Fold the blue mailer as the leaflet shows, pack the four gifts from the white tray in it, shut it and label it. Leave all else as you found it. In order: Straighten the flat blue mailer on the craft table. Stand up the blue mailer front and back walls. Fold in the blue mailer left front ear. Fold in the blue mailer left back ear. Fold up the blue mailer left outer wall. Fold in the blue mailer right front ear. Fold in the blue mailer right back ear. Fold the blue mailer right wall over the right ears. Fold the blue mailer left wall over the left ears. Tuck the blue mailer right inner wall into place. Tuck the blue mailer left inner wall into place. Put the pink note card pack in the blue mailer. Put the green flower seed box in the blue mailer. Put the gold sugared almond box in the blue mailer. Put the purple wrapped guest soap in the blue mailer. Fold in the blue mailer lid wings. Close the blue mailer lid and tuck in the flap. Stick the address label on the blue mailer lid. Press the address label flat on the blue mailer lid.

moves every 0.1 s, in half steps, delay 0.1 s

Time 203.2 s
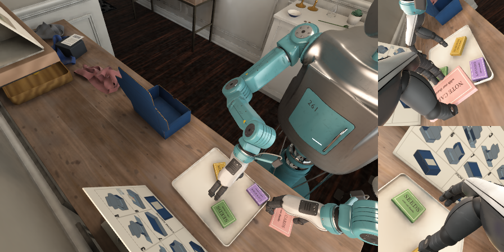C553 R537668310501600501419501442085t515497625i522597626m504596626e555637393 L581657288500600499585500447052t515487624i522420625m504419625e669624250

R495506466 L593484449502528499500
R498502492498504501500 L572486462500522500500
L536494482499512498500
L508500493
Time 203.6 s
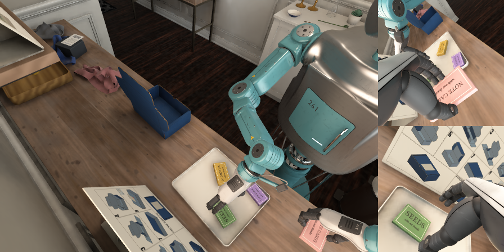C553 R536669303500600500413500450085t515497625i522597626m504596626e557634388 L598654280499600500575500433052t515487624i522420625m504419625e684611249

hold
hold
hold
hold
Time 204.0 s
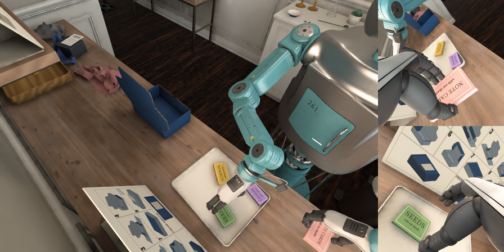C553 R536669303500600500413500450085t515497625i522597626m504596626e557634388 L598654279500600500574500433052t515487624i522420625m504419625e684611249

R506536487500502500500i500501500e502494493
R512570477500504500500t500506501i499497501m500498500e505488484
R507570483500504500500t500501500i500499500m500499500e504490486
R503550495t500503501i500499500e501494496
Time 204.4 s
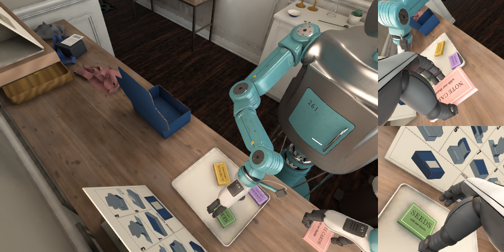C553 R538678300500600500413500451081t515499625i521596626m504595626e557632386 L598654279500600500574500433052t515487624i522420625m504419625e684611249

R500532500t500511501i500494501m500496500e498496501
R500520500t500499499i500501499m500500499e498496501
R500516500t500499500i500501500m500499500e497496499
R498516501t500506500i500495500m500497500e498496501
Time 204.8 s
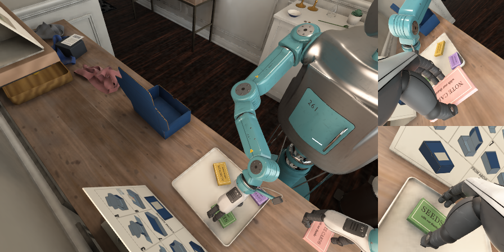C553 R538685300500600500412500452075t515503625i521594626m504594625e557631386 L598654279500600500574500433052t515487624i522420625m504419625e684611249

R500516500t500497499i500500499m500501500 Lt503477496i499516498
R500514500i500501499
R500510500
hold
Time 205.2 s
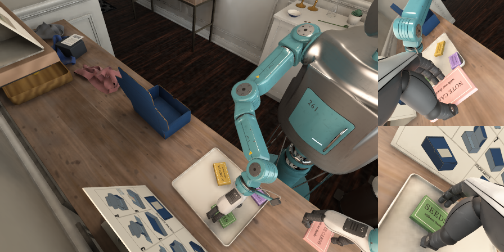C553 R538688300500600500412500452078t515501625i521594625m504594625e557632386 L598654279500600500574500433052t516487624i521420625m504419625e684611249

hold
Rt500503500i500497500m500497500
Rt500506500i500495500m500495500
Ri500495500m500495500
Rt500506500i500495500m500495500
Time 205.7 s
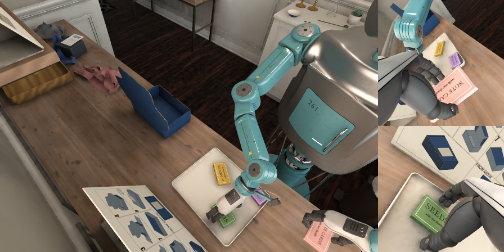C553 R538688300500600500412500452073t515503624i521591625m504591625e557632386 L598654279500600500574500433052t516487624i521420625m504419625e684611249

Rt500505500i500495500m500495500
Rt500505500i500495500m500495500 Lt501476496
Rt500505500i500495500m500495500
Rt500505500i500495500m500495500
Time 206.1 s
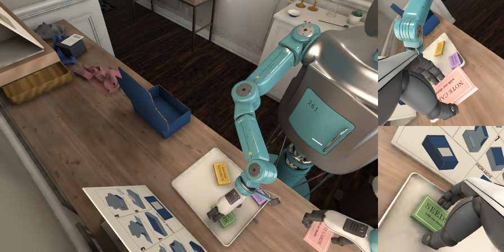C553 R538688300500600500412500452061t515509624i521585625m504585625e557632386 L598654279500600500574500433052t516487624i521420625m504419625e684611249

Rt500505500i500495500m500495500
Rt500504500i500495500m500495500
Rt500499500i500495500m500495500
Rt500504500i500498500m500499500
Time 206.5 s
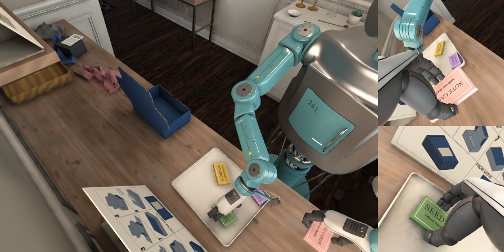C553 R538688300500600500412500452053t515512624i521580625m504580625e557632386 L598654279500600500574500433052t515487624i521420625m504419625e684611249

Rt501514499i500494499m500498499
Rt501523497i500489499m500496499
Rt502523496i499487498m500493498
Rt501523495i499484497m500491498
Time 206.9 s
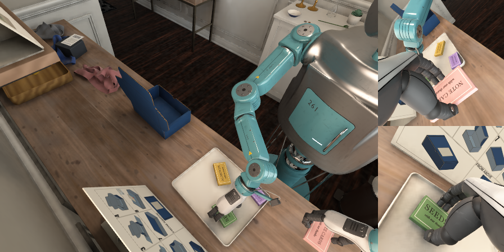C553 R538688300500600500412500452050t515515624i521579625m504580625e557632386 L598654279500600500574500433052t515487624i521420625m504419625e684611249

Rt502522496m500490498
hold
Lt500477496
hold
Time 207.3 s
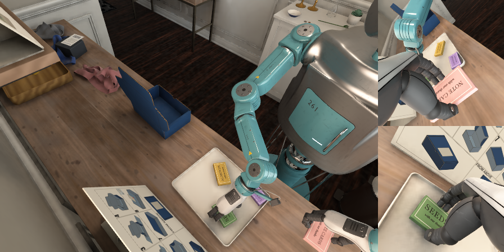C553 R538688300500600500412500452049t515515624i521578625m504579625e557632386 L598654279500600500574500433052t515487624i521420625m504419625e684611249

R500492500
R500478500
R500450500t501523496i500485498m501492499e479462500
R500414500e473442500
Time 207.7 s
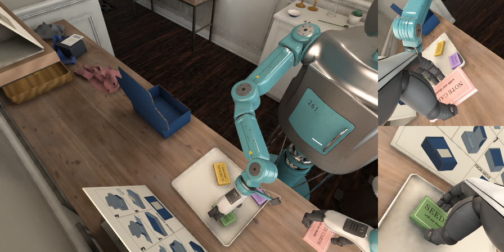C553 R538685300500600500412500452049t516515624i521578625m504579625e556629386 L598654279500600500574500433052t514487624i521420625m504419625e684611249

R502408514500494500500e468456519
R506430540500482500500e461482548
R505458563502470499500
R508472577502464499500
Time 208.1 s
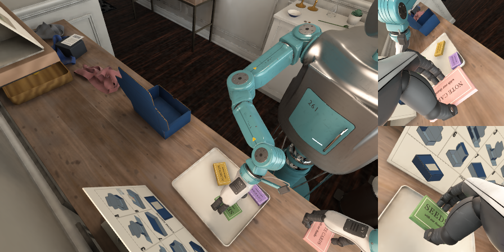C553 R539669306499600500417499445049t515515624i521578625m504579626e547623395 L598654279500600500574500433052t514487624i521420625m504419625e684611249

R512480582502460499500
R512484584501460497500
R510484585501460497500
R510484585499460498500e478486602 Lt503477496
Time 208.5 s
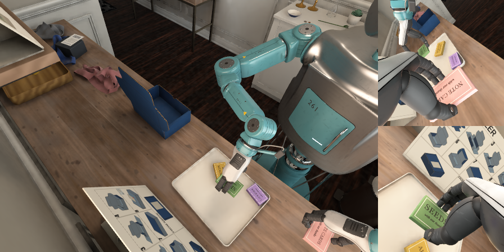C553 R541664323500600500435500424049t515515624i521578625m504579626e540622416 L598654279500600500574500433052t514487624i521420625m504419625e684611249

R512482584500458500500
R512482584502458499500
R510482583501460497500
R510484583501460497500
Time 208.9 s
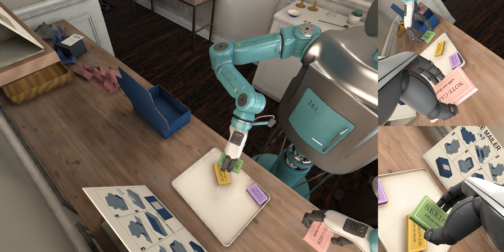C553 R543660340499600500460500408049t515515624i521578625m504579626e538619437 L598654279500600500574500433052t515487624i521420625m504419625e684611249

R510482583500460500500 L488500516
R510482583500458500500 L468500544
R510482583501458497500 L450500566
R510482583501460497500 L443498573
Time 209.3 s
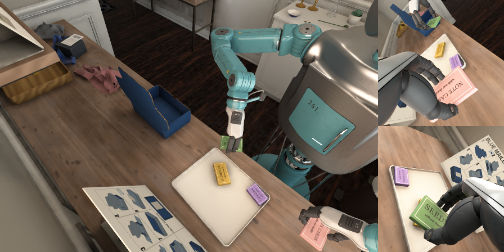C553 R545656358499600500489500401049t515515624i521578625m504579626e541614456 L594655285500600500574500433052t515487624i521420625m504419625e675620249

R508486565499468498500 L445498572
R504494532 L445498572
R501500508 L445500572
R500502500502500499500 L445500572
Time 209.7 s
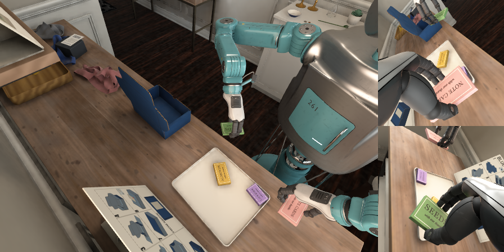C553 R547654368500600499507499400049t515515624i521578625m504579626e545613464 L582654301500600500574499433052t515487624i521420625m504419625e656630252

R500500500 L457500558
L480500529
L495500506
hold
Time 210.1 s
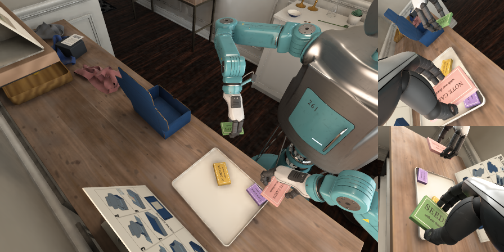C553 R547654368500600500507500400049t515515624i521578625m504579626e544613464 L575654310500600499574499433052t515487624i521420625m504419625e646633255

hold
hold
hold
hold
R499502503
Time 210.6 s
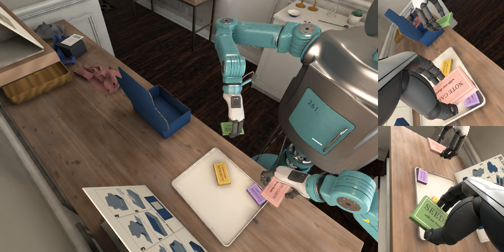C553 R547654368500600500507500400049t515515624i521578625m504579626e544613464 L575654310500600500574500433052t515487624i521420625m504419625e646633255

hold
hold
hold
B500498501
B501493502
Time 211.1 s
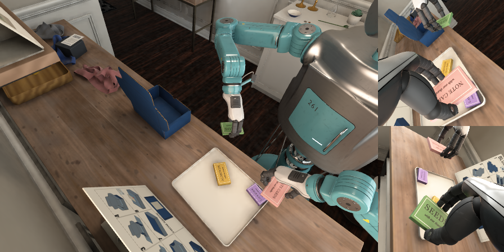C553 R547654369500600500507500400049t515515624i521578625m504579626e544613464 L575654310500600500574500433052t515487624i521420625m504419625e646633255

B501485504
B502478506
B503470509
B503463511
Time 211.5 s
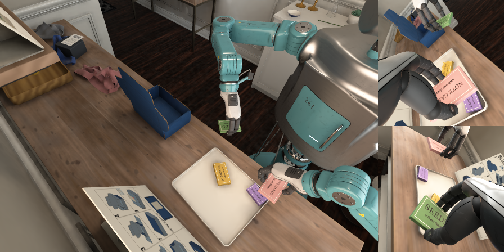C553 R543654373500600500508500400049t515515624i521578625m504579626e538613470 L573654315500600500575500434052t515487624i521420625m504419625e644633263

B504457513
B504452514
B505447516
B506442517
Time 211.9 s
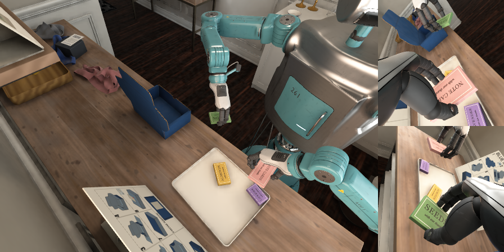C553 R533654385500600500512500401049t515515624i521578625m504579626e524613482 L565654328500600500578500437052t515487624i521420625m504419625e638633280

B506437519
B506434520
B507432520
Lt501477496 B507430520
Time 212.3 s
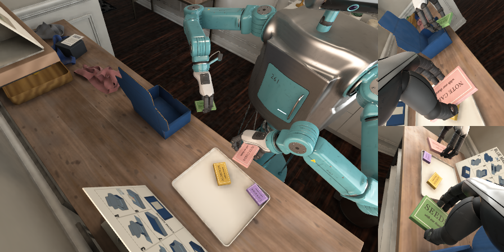C553 R519654402500600500518500402049t515515624i521578625m504579626e503613499 L554654347500600500581500442052t515487624i521420625m504419625e629633304

B507429521
B507429521
B507430521
L500500500 B507432521
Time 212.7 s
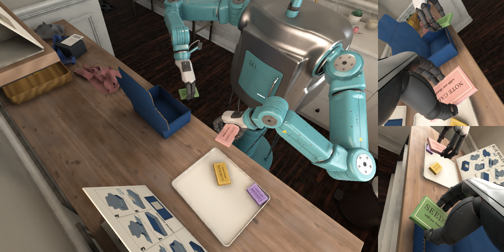C553 R501654420500600500524500403049t515515624i521578625m504579626e479613515 L539654367500600500585500447052t514487624i521420625m504419625e618633329

B507435520
B506438518
B505441517
B505446516
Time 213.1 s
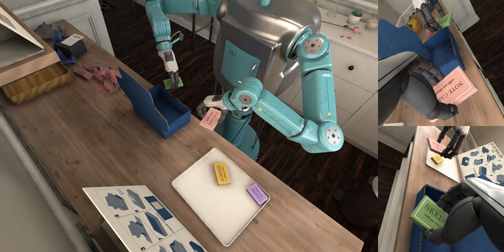C553 R484654435500600500530500405049t515515624i521578625m504579626e457613528 L525654384500600500588500452052t514487624i521420625m504419625e606633350

B505451515
B504457513
B503464511
R502498499 B502471509
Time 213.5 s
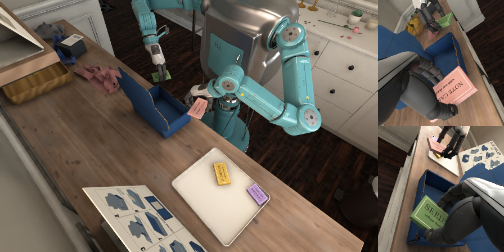C553 R471654445500600500534500406049t515515624i521578625m504579626e441613537 L514654396500600500590500456052t514487624i521420625m504419625e597633365

B502477507
B502484504
B501492502
hold
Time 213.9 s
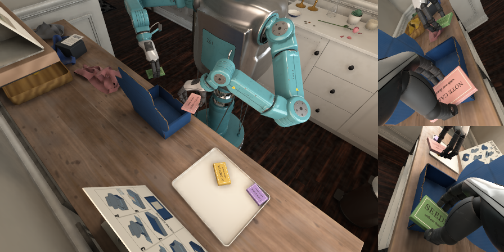C553 R465654449500600500536500407049t515515624i521578625m504579626e435613540 L509654402500600500591500458052t514487624i521420625m504419625e593633370

hold
hold
hold
hold
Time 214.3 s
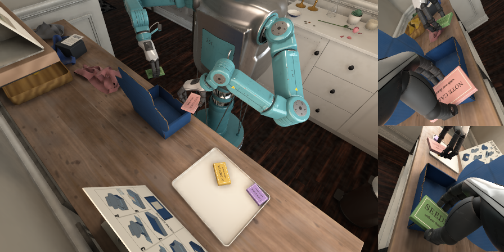C553 R465654449500600500536500407049t515515624i521578625m504579626e435613540 L510654401500600500591500458052t514487624i521420625m504419625e594633370

hold
L463512503500510500500
L427524507500522500500
L407530511500528500500
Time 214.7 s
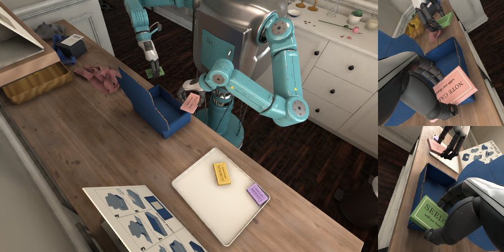C553 R465654449500600500536500407049t515515624i521578625m504579626e435613540 L505656402500600500588500453052t514487624i521420625m504419625e586635371

L409532510500526500500
L411530510501526502500
L416534508501524502500
L445556505499516503500
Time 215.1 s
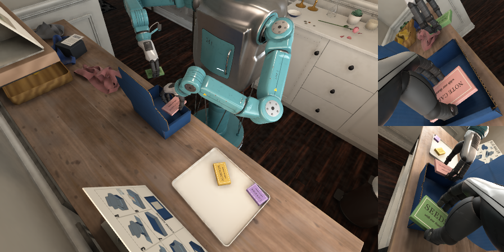C553 R465654449500600500536500407049t515515624i521578625m504579626e435613540 L486663404501600501578500437052t514487624i521420625m504419625e567636376

L478580503
L498594501
L500592500
L500572500500500500500
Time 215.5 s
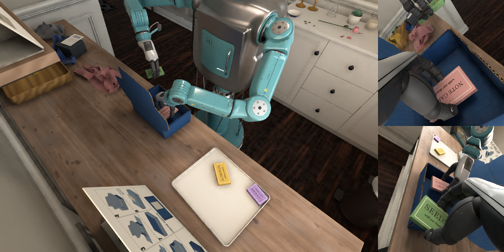C553 R465654449500600500536500407049t515515624i521578625m504579626e435613540 L481679404500600500574500433052t514487624i521420625m504419625e567643381

L500548500t501482498i500512499m500506499
L500522500t500494500i500504500m500502500
L502508499t500501500i500499500m500499500
Lt500501500
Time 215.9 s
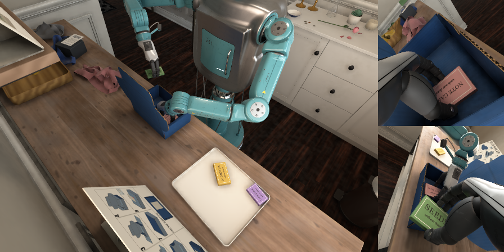C553 R465654449500600500536500407049t515515624i521578625m504579626e435613540 L481688404500600500574500433054t514488624i521419626m504418626e567646382

Lt500501500i500498500m500498500
Rt500523496m500491498 Lt500502500i500498500m500497500
Lt500503500i500496500m500496500
Li500497500m500498500
Lt501503500i500497500m500499500
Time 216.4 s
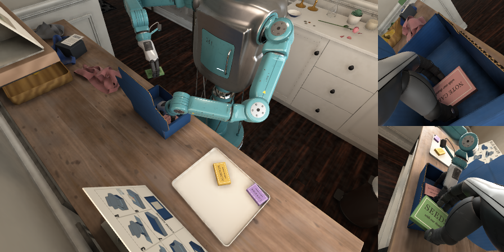C553 R465654449500600500536500407049t514515624i521578625m504579625e435613540 L481688404500600500574500433061t514491624i521415626m504414625e567646382

Lt501505500i500496500m500497500
hold
Lt500502500
L500494500
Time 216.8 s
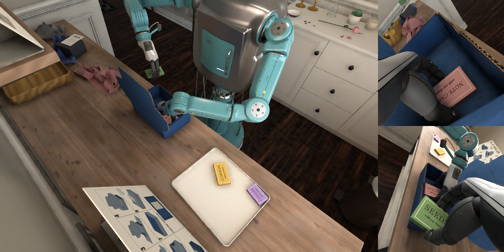C553 R465654449500600500536500407049t514515624i521578625m504579625e435613540 L481688404500600500574500433069t515496624i521411626m504411625e567646382

L500466500
R500502494500498500500 L500434500
R501512464500490500500 L500418500
R503524430500480500500t502523496 L500418500
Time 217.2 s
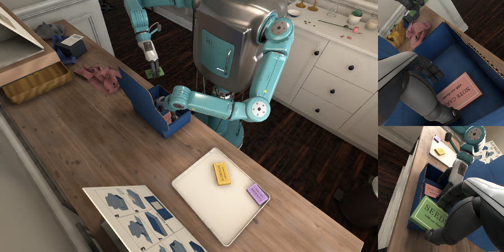C553 R465655446500600500538500408049t514515624i521578625m504579625e435613536 L481676404500600500574500433069t515496624i521411626m504411625e566642380

R501532411500474500500 L499418498
R501532410500472500500 L506422498t500502500i500498500m500498500
R503532411498472501500 L539440496500490500500
R502536415499476503500 L572462490500478500500t500503500i500497500m500497500
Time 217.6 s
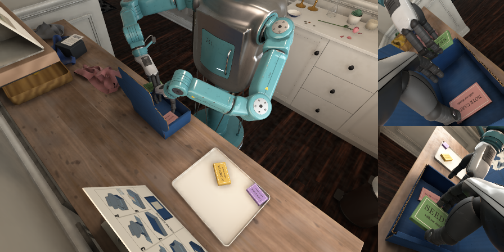C553 R465662428501600500556500417049t514515624i521578625m504579626e436619516 L484661404500600500576500435072t515497624i521409626m504410625e567636376

R503556444499486503500 L590476486502472499500
R502578479500494500500 L593478487502472499500t500503500i500498500m501496500e597490475
R497592499t503524496m499492498 L593478489500474500500i500498500
R498592501e513536500 L587480489499476498500
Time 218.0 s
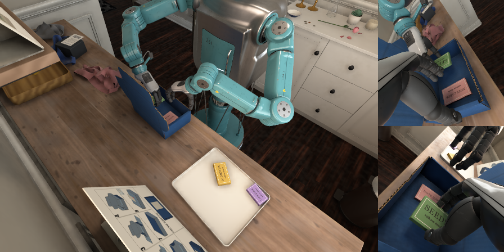C553 R466677420501600501562500421049t515514624i521578625m504579625e440626508 L503656401499600500588501452078t515500624i521407626m504407626e587634371

R503572501 L556488491501484497500
R500548500t501518497i500489498m500494498 L520496496
R498524501t500506500i500496500m500498500
Rt500499500i500501500m500501500
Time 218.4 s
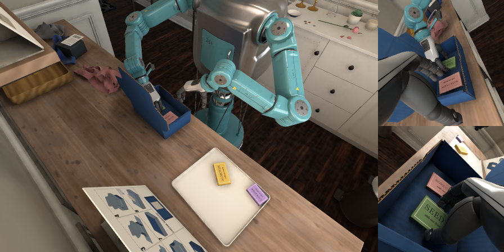C553 R466688420501600500561500421050t516514625i521578625m503579625e441631508 L510654400500600500591500458079t515500624i522406626m504406626e595633370

Rt500499500i500501500m500501500
Rt500499500i500502500m500502500
Rt500498500i500502500m500502500
R500500500t500496500i500504500m500504500
Rt500497500m501503500
Ri500503500m501503500
